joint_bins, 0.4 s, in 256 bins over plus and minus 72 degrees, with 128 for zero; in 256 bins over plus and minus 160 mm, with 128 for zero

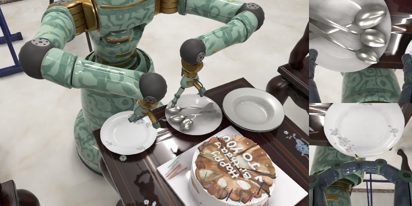R joints 124 30 -109 95 -61 90 -40, 430 -87 129, -38 -4 -92, 16 -99 -2, 0, tips 0 -6 85, 0 4 85. L joints 108 41 -90 121 87 -90 170, 404 82 105, 0 0 -100, 0 -100 0, 83, tips 0 50 96, 0 -49 97. Torso joints 32. Camera 944 -296 728, -64 32 -70, 45 90 0

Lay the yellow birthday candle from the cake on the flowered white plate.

113 128 121 132 125 124 129 0 128 128 128 128 128 128 128 128 128 128 128 128 128 255 128 128 128 128 128 128 128
